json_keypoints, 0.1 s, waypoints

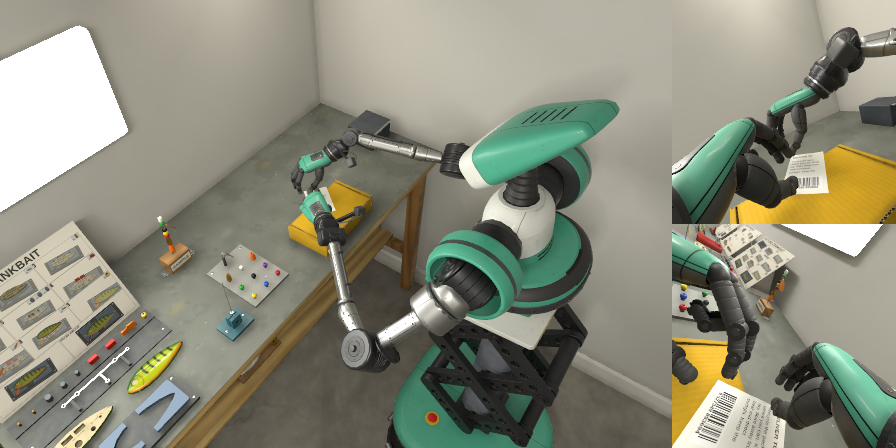R 689 11 95, 13 29 -95, 61 73 31, 17, tips 14 31 124, 21 62 126, 4 62 126, -13 63 122, -27 65 110. L 596 43 112, 39 -56 -73, -80 18 -58, 24, tips 15 -27 124, 23 -66 125, 6 -66 125, -10 -40 66, -21 -39 60. Base. Camera -160 891 1230, 44 -53 -73, -79 -61 -4
{"right": {"points": [673.2, -23.2, 208.5, 677.9, -2.1, 89.0, 700.3, 24.7, 100.3], "thumb": [14.4, 30.6, 124.1], "index": [20.8, 62.4, 125.7], "middle": [3.7, 62.2, 125.6], "ring": [-12.5, 63.1, 121.6], "little": [-27.5, 64.7, 109.6]}, "left": {"points": [548.9, 110.8, 198.9, 578.7, 47.2, 99.2, 613.6, 39.1, 124.4], "thumb": [14.9, -27.4, 124.0], "index": [23.3, -65.8, 125.3], "middle": [6.2, -66.5, 125.4], "ring": [-9.7, -40.3, 66.0], "little": [-21.1, -38.7, 59.7]}, "base": [0.0, 0.0, 0.000]}

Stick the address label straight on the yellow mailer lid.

{"right": {"points": [675.8, -19.6, 202.3, 679.0, 1.6, 82.7, 701.9, 29.7, 94.3], "thumb": [14.5, 30.6, 124.1], "index": [21.6, 63.0, 125.7], "middle": [3.7, 62.5, 125.8]}, "left": {"points": [549.1, 110.0, 197.8, 579.5, 46.1, 98.4, 614.3, 38.5, 123.5], "thumb": [15.0, -27.2, 124.1], "middle": [6.2, -66.1, 124.7], "little": [-20.6, -38.6, 59.2]}, "base": [-0.5, 0.1, 0.001]}
